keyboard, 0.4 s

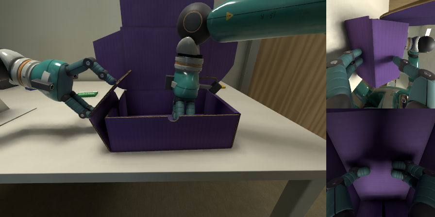R 37 194 312, -11 99 -1, 5 0 -100, 42, tips 0 -30 129, 12 30 130, -12 29 130. L -126 103 306, 95 32 6, 32 -95 -4, 69, tips 0 36 139, 12 -51 147, -12 -50 147. Base. Head 0 24. Camera 197, 0 41 91, 100 0 0

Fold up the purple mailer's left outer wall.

R> z5 L> a1 f4 x3 thumb 0 -2 -2 index 0 1 0 middle 0 1 0
